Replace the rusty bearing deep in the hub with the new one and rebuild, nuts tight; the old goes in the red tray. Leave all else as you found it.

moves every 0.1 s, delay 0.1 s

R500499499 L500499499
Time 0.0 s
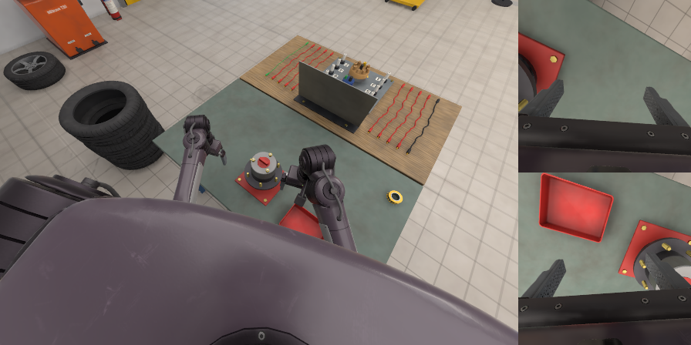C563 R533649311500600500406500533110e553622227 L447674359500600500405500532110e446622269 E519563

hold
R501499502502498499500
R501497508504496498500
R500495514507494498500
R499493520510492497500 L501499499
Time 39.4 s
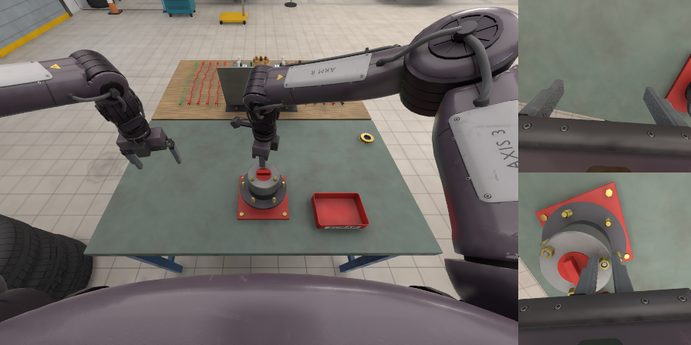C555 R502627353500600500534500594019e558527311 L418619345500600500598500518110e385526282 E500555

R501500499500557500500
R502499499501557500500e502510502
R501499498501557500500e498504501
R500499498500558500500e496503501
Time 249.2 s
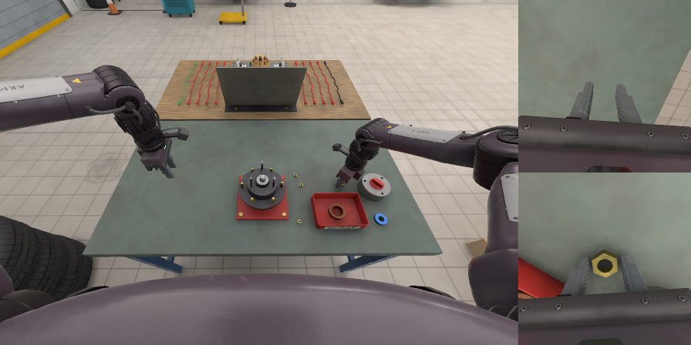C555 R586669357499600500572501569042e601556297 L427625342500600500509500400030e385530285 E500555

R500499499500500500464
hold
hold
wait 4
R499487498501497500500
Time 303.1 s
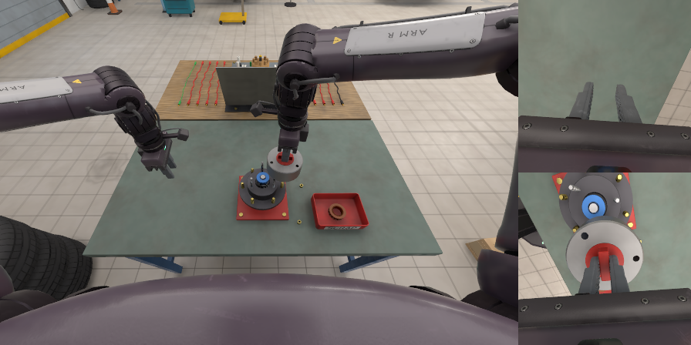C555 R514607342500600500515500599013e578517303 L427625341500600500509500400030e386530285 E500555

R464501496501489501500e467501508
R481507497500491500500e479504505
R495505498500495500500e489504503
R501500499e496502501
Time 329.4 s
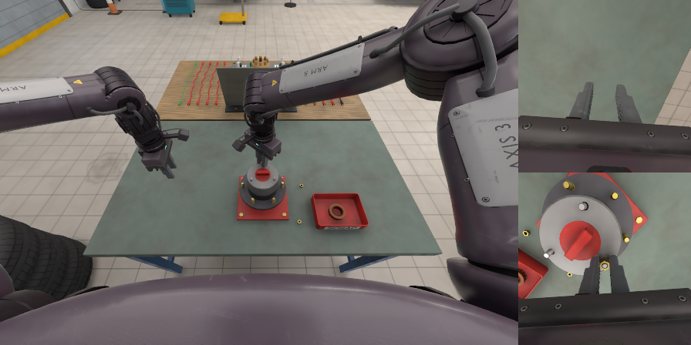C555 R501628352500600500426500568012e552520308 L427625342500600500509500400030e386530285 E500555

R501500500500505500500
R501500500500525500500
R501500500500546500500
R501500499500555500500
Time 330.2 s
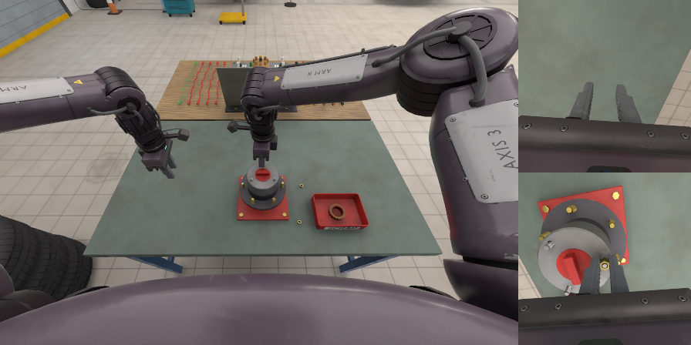C555 R501628352500600500519500598012e557528311 L427625342500600500509500400030e386530285 E500555

R501500497500557500500
R501500497500557500500e501510502
R501500497500557500500e498504501
R501500496500557500500e498500500
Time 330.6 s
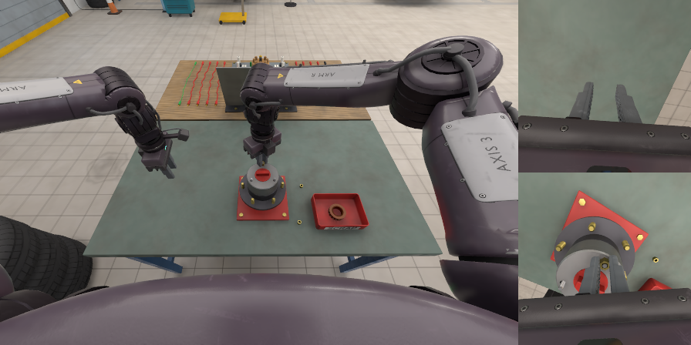C555 R501628353500600500588500548012e559534312 L427625341500600500509500400030e386530285 E500555

R500500496500557500500e497500500
R500500496500557500500e497504501
R500500496500557500500e496502501
R499500496500557500500e494502501
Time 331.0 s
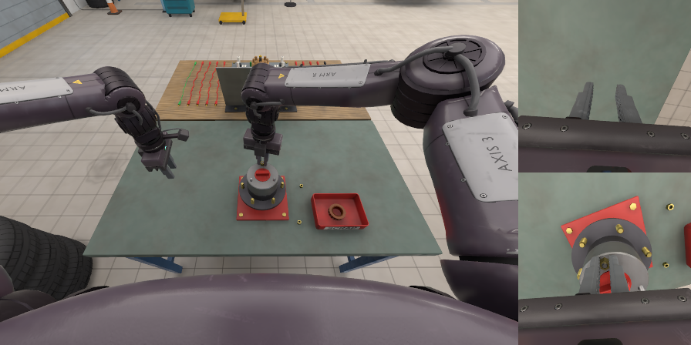C555 R501628353500600500593500464012e560534312 L427625341500600500509500400030e386530285 E500555

R499500497500557500500e495503501
R499500497500557500500e496500500
R498500497500557500500e495503501
R498500497500557500500e496503501
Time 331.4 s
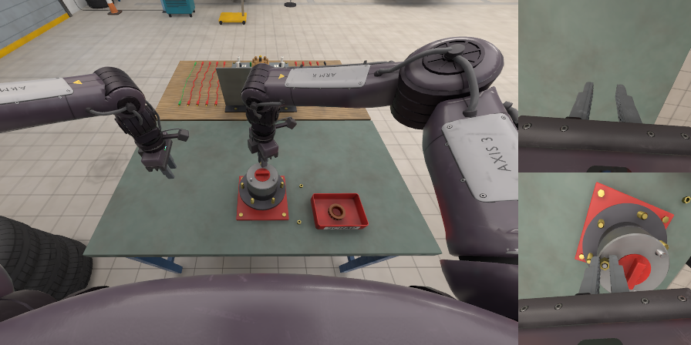C555 R501628353500600500532500405012e559534312 L427625341500600500509500400030e385530285 E500555

R498500498500557500500e496500500
R498500498500557500500e497501500
R498500499501557500500e497501500
R498500499501557500500e497500500
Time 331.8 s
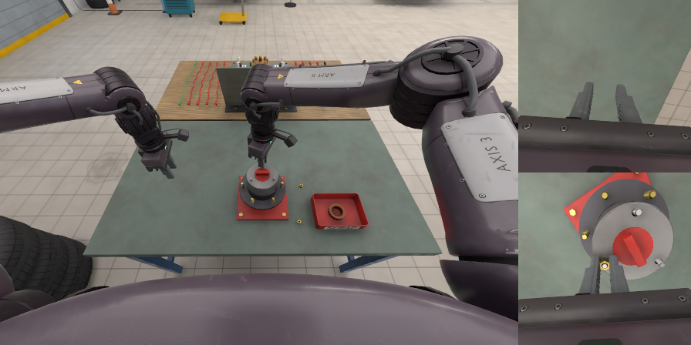C555 R501628352501600500448500415012e559534313 L427625342500600500509500400030e385530285 E500555

R499500499501553500500e498504501
R499500500500533501500
hold
hold
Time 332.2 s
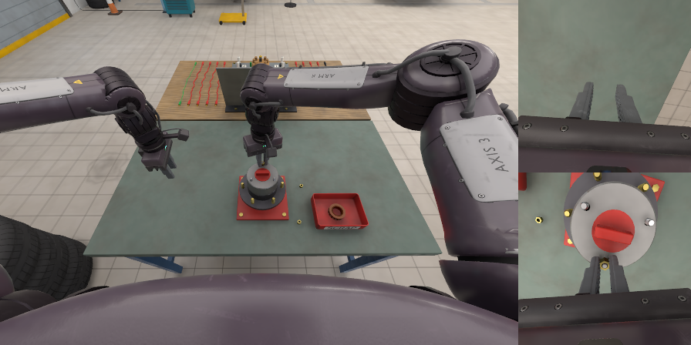C555 R501628352501600499405500470012e559535313 L427625342500600500509500400030e386530285 E500555

hold
R499500500501499500510
R499500500501499500507
hold
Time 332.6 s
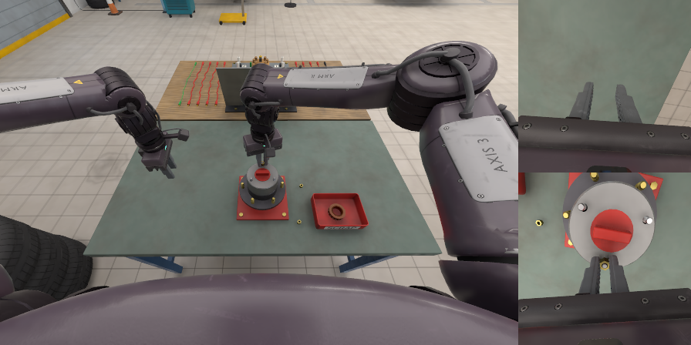C555 R501628352501600500404501471012e559535313 L427625342500600500509500400030e386530285 E500555

hold
hold
hold
R501499498500487501500
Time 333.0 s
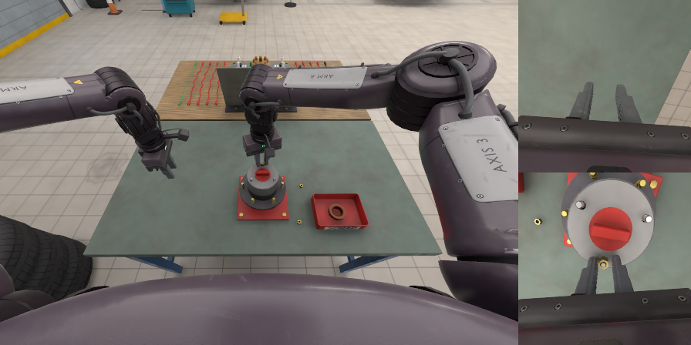C555 R501628352501600500404501471019e559535313 L427626342500600500509500400030e386530285 E500555

R502498498500465501500e495489498
R502498499500450500500
R501499498500446500500
R500500499500445501500
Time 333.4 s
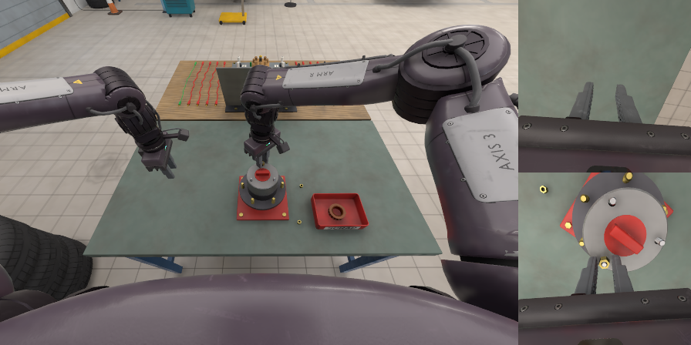C555 R501628352500600500434500425019e558531312 L427625342500600500509500400030e386530285 E500555

R501499499500445501500e490485496
R501499499500445500500
R501499499500445500500
R501499498500445500500
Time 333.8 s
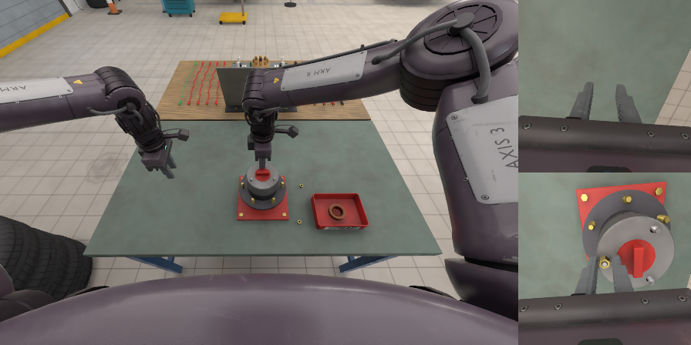C555 R501628352500600500512500401019e555525310 L427625342500600500509500400030e386530285 E500555

R501499498500445500500e496497499
R501499499500446501500e498502501
R502500499500446501500e499505502
R502500499500445500500e499504501
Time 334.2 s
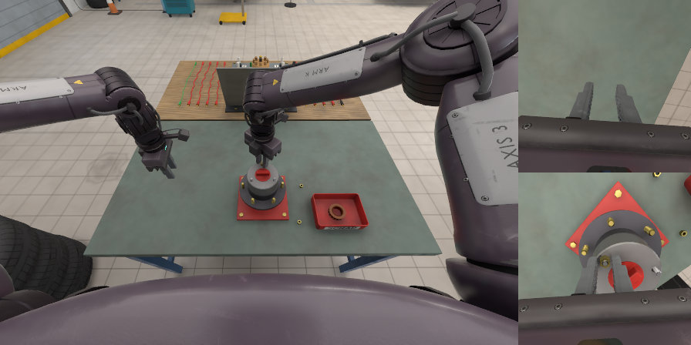C555 R501628353500600500582500442019e554522309 L427626342500600500509500400030e386530285 E500555

R501499498500445500500e498503501
R500499499500445500500e497502501
R501499499500445500500e497501500
R501500499500444500500e497501500
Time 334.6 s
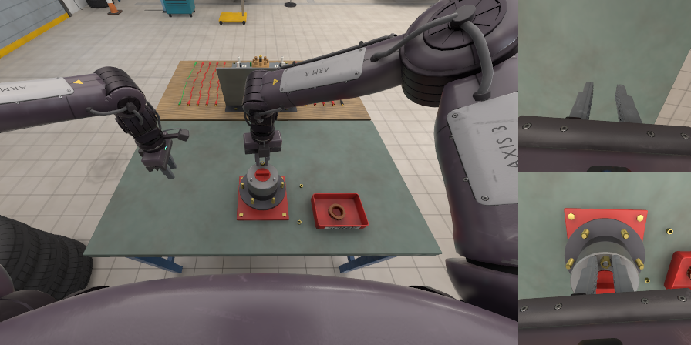C555 R501628352500600500598500522019e554523309 L427625342500600500509500400030e386530285 E500555

R501499499500444501500e498502501
R501499499499445501500e498502501
R501500498500445500500e497503501
R501500498500458500481
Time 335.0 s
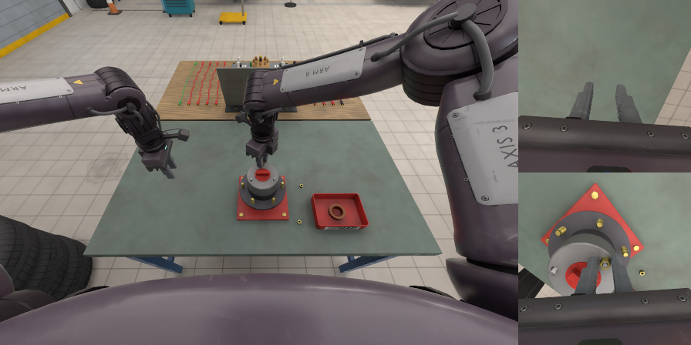C555 R501628353500600500549500587019e554522309 L427625342500600500509500400030e386530285 E500555

R501499498500480500500
hold
hold
hold
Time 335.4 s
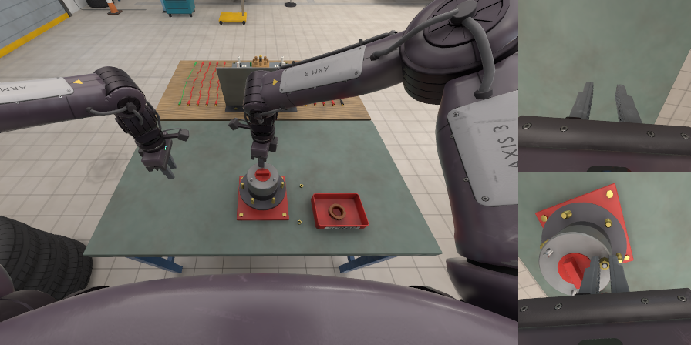C555 R501628352500600500522500597012e553521309 L427625341500600500509500400030e386530285 E500555

hold
R501499498500512500500
R501499498500533500500
R501499498500547500500
R501499498500552500500
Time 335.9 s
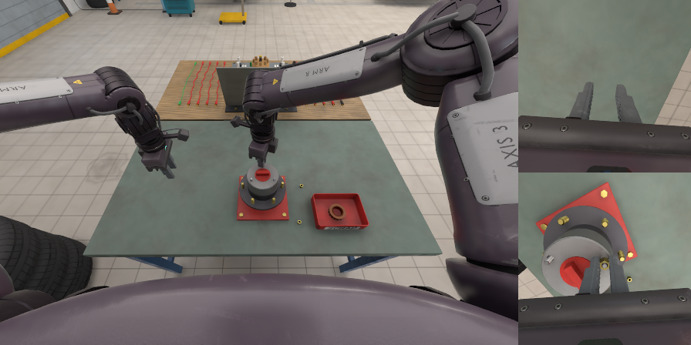C555 R501628352500600500544500590012e554523309 L427625341500600500509500400030e386530285 E500555

R501499497500553500500
R501499497500553500500
R501499497500553500500
R500499497500553500500
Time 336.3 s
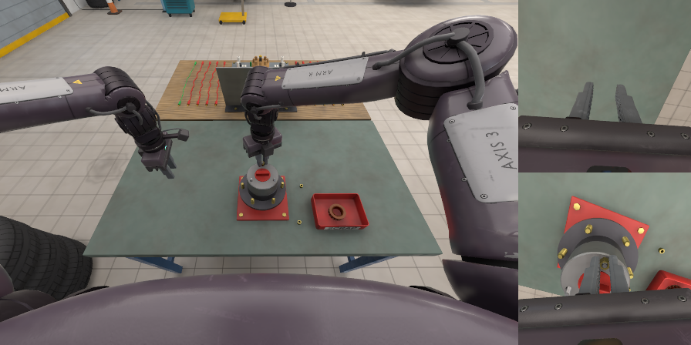C555 R501628352500600500594500533012e558530311 L427625341500600500509500400030e386530284 E500555

R500499497500553500500e501510502
R500499497500553500500e499505501
R500499497500552500500e498504501
R499499497500553500500e498505501
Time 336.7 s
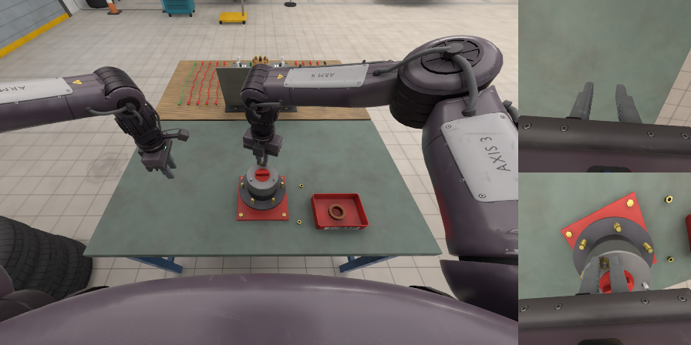C555 R501628352500600500590500456012e559534312 L427625341500600500509500400030e385530285 E500555

R499499497501553500500e497500500
R499499497501553500500e497500500
R499499497500552500500e495502501
R499499498500552500500e495503501
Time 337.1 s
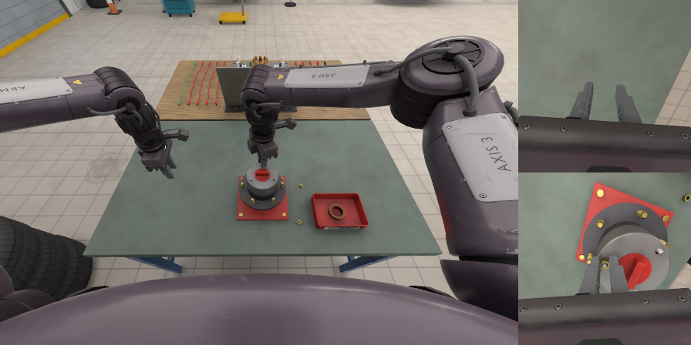C555 R501628352500600500531500405012e559534312 L427625341500600500509500400030e385530285 E500555

R499499498500553500500e497501500
R499499498500553501500e497500500
R499499498500541501500
R499499499500521500500e497500500
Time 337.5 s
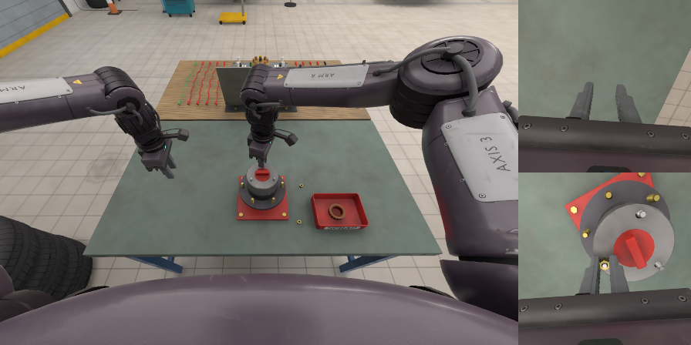C555 R501628352501600500456500410012e559534312 L427625341500600500509500400030e385530285 E500555

hold
hold
hold
R500499498500502501510
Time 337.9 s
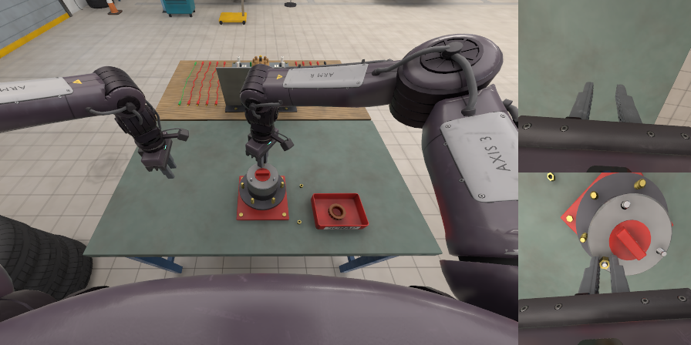C555 R501628352501600500441500419013e559534312 L427625341500600500509500400030e386530285 E500555

R500499498500502501506
hold
hold
hold
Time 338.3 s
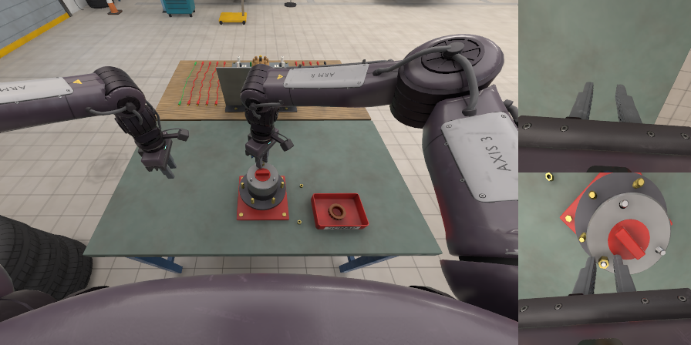C555 R501628352500600500440500420022e559534312 L427625341500600500509500400030e386530285 E500555

R502500499500500500500
R502493499
R501481499
R503475499501490500500e498479495
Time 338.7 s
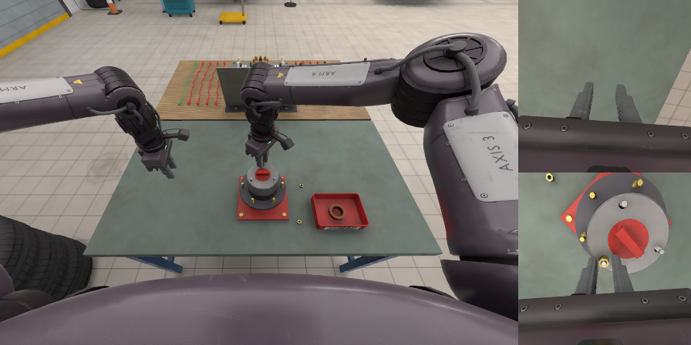C555 R501626352500600500440500420019e559533312 L427625341500600500509500400030e386530285 E500555

R508480499500470500500e499475493
R516491499500455500500e505483494
R524502500500450500500
R530511501500448501500
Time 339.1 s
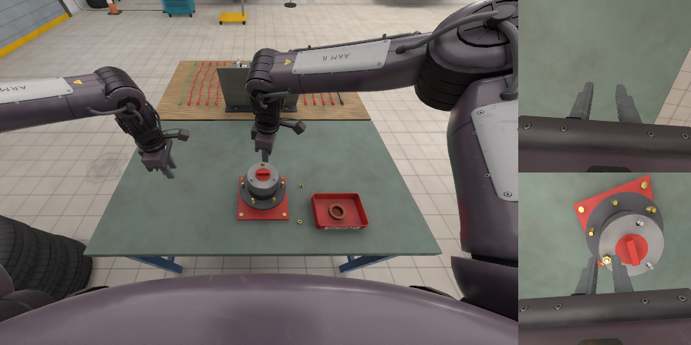C555 R506620353500600500485500401019e561524310 L427625342500600500509500400030e386530285 E500555

R533517501499446501500
R535521500500446500500e515503499
R535525500500447500500e522515501
R536529499500447500500e526525502
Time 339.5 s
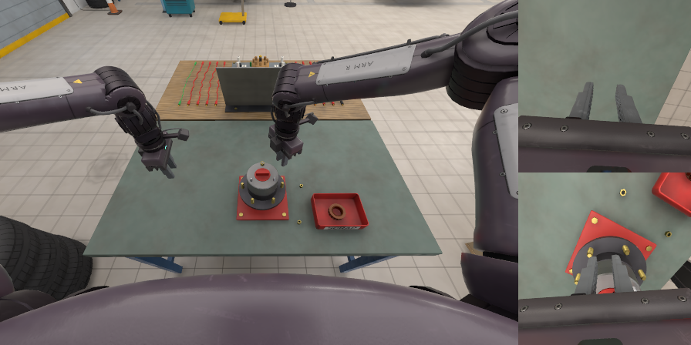C555 R520628353500600500561500421019e569523308 L427625342500600500509500400030e386530285 E500555

R536532500500447500500e525527501
R535535500500446500500e520528501
R532537500500446501500e517529500
R528538500500448501500e512528500
